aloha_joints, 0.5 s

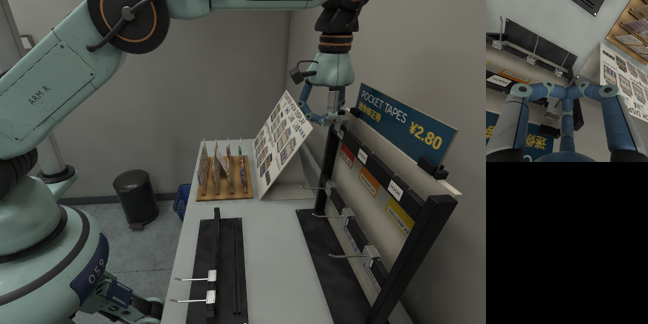R joints -10 42 42 0 90 -77, 620 112 321, -1 1 -100, 5 100 1, 1, tips 0 -10 132, 6 4 132, -6 5 132. Torso joints 287. Base. Camera 420 -374 530, 4 85 -53, 100 -6 -2
[-0.177, 0.735, 0.727, -0.006, 1.567, -1.342, 0.00, 0.000, -0.010, 0.132, 0.006, 0.004, 0.132, -0.006, 0.005, 0.132, 0.287, 0.000, 0.000, 0.000]

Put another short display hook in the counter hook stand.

[-0.173, 0.793, 0.650, -0.005, 1.588, -1.337, 0.00, 0.000, -0.007, 0.130, 0.003, 0.001, 0.130, -0.003, 0.002, 0.129, 0.287, 0.000, 0.000, 0.000]
